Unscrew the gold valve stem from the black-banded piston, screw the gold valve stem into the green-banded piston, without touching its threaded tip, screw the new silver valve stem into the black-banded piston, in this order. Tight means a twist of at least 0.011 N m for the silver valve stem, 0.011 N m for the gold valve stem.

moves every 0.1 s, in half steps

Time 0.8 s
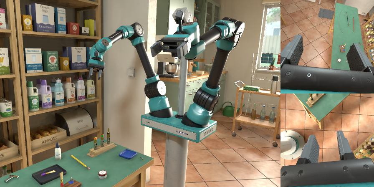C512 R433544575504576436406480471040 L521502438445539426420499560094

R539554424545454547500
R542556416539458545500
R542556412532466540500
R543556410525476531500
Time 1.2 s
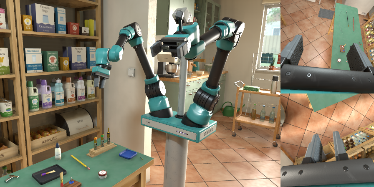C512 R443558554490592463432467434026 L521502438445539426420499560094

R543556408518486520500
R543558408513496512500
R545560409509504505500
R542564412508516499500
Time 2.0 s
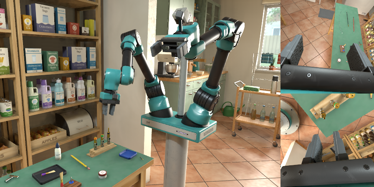C512 R461587518492599491412489455026 L521502438445539426420499560094

R524550467521544478500
R514526482512528485500
R505510493
R500502500
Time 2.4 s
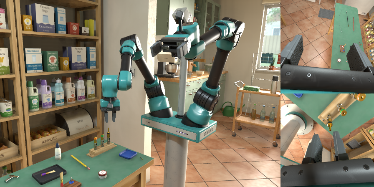C512 R463592515500600500405500470026 L521502438445539427420499560094

R500500500500500500500
hold
R500500500500500500488
R496510500
R492528499
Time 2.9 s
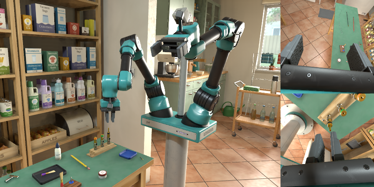C512 R463593515500600500405500470014 L521502438445539427420499560094

R492538499
R492540499
R494534499
R498530500
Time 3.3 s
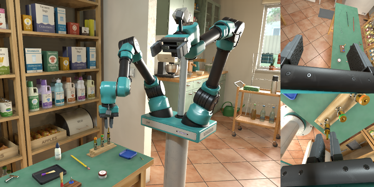C512 R461601515500600500405500470014 L521502438445539427420499560094

R502520500
hold
hold
R498498500500500500486
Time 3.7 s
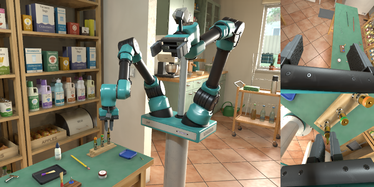C512 R462604515500600500405500470014 L521502438445539427420499560094

hold
R500500500
hold
hold
hold
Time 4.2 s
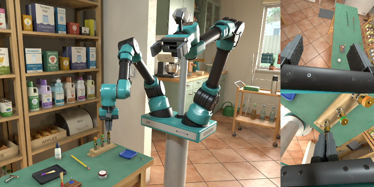C512 R461604515500600500405500470003 L521502438445539427420499560094

R500500500500490500500
R500500500500454500500
R500500498500416500500
R500500498500400500500
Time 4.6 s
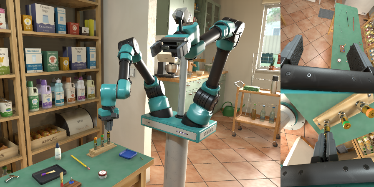C512 R461604515500600500420500440003 L521502438445539427420499560094

R500500500500400500500
R500500500500398500500
R500500500500398500500
R502500500500400498500
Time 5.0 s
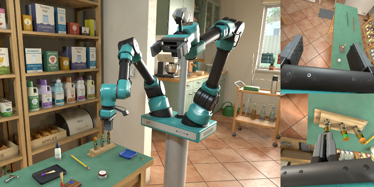C512 R461604515500600500484500401003 L521502438445539427420499560094

R502500500500398498500
R502500500502400500500
R502502500502398500500
R502502500500398500500
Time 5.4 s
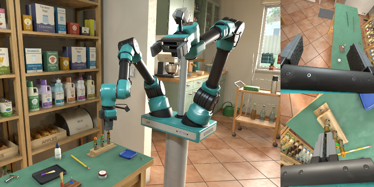C512 R461604514500600500558500418003 L521502438445539427420499560094

R502502502500396498500
R500502502502400498500
R500502502502398500500
R500502502500400500500
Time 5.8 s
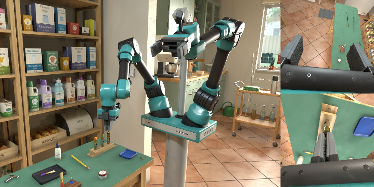C512 R461604514500600500598500483003 L521502438445539427420499560094

R500502502500398500500
R500502502502400500500 L500500500
R500502502502398500500
R500502502500398500500
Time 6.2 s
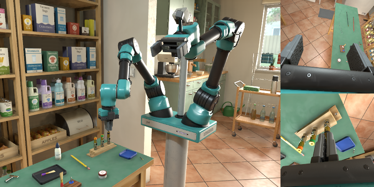C512 R462604514500600500583500556003 L521502438445539427420499560094

R500502502500396500500
R498502502502400500500
R498502502502400500500
R498502502500398502500
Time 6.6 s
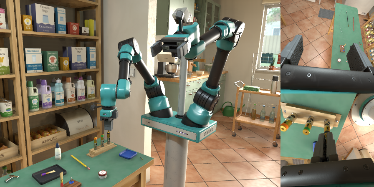C512 R462604514501600500519499598003 L521502438445539427420499560094

R498502502500400502500
R498502500500398500500
R498502500500398500500
R498502500500398500500
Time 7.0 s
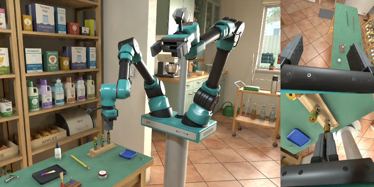C512 R462604515500600500446500584003 L521502438445539427420499560094

R498502500500396500500
R498502500500400500510
R498502500500430502500
R500502500500472502500
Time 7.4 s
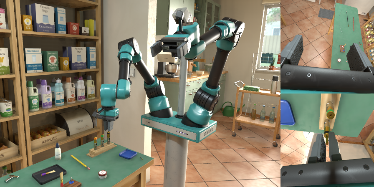C512 R461604515500600500405500530013 L521502438445539427420499560094

hold
hold
hold
R500500500498542500500
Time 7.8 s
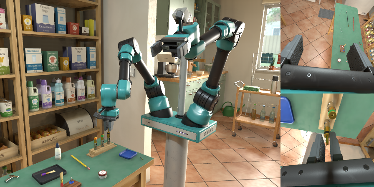C512 R462604515499600500405499532013 L521502438445539427420499560094

R500500500498586500500
R498498500500602500500
R500500498500600500500
R500500500500602500500
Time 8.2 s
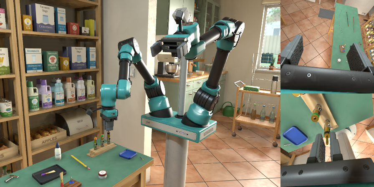C512 R462604515500600500453500588013 L521502438445539427420499560094

R500500500500602500500
R500500500500602500500
R500500500500602500500
R500500500500602500500
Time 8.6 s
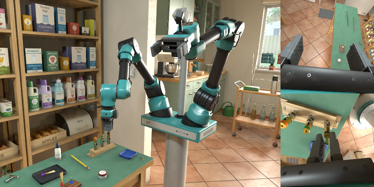C512 R461604515500600500528500596013 L521502438445539427420499560094

R500500500500600500500
R500500500500602500500
R500500500500600500500
R500500500500602500500
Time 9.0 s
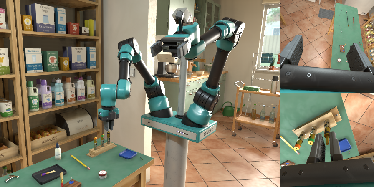C512 R461604515500600500587500549013 L521502438445539427420499560094

R500500500500602500500
R500500500500602500500
R500500500500600500500
R500500500500602500500
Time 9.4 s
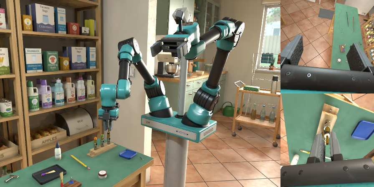C512 R461604515500600500597500474013 L521502438445539427420499560094

R500500500500602500500
R500500500500604500500
R500500500500600500500
R500500500500602500500
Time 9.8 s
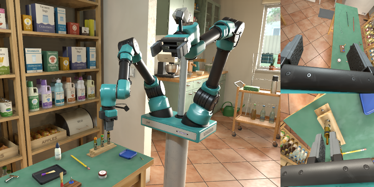C512 R461604515500600500550500413013 L521502438445539427420499560094

R500500500500600500500
R500500500500600500500
R500500500500604500500
R500500500500600500500
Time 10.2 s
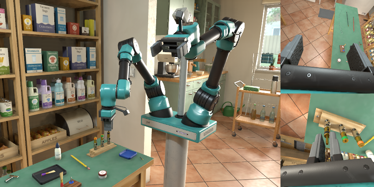C512 R461604515500600500475500403013 L521502438445539427420499560094

R500500500500602500500
R500500500500600502500
R500500500500602502500
R500500500500600500500
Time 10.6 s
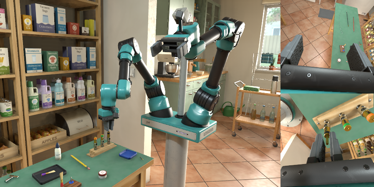C512 R461604515500600500414500448013 L521502438445539427420499560094

R500500500500576500500
R500500500500532500500
hold
R500500500500500500486
